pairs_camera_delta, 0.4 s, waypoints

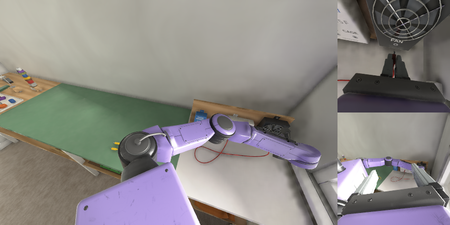R 329 247 -5, -16 -63 76, 98 -17 7, 94. L 547 181 637, 21 10 97, 95 21 -22, 12. Base. Head 66 44. Camera 653, 0 -72 -69

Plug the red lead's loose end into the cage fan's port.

R: position x=+0 y=+0 z=+0 | L: position x=+7 y=-11 z=+15 grip=-11 | base forward=+0 left=+0 turn_left=+0.0
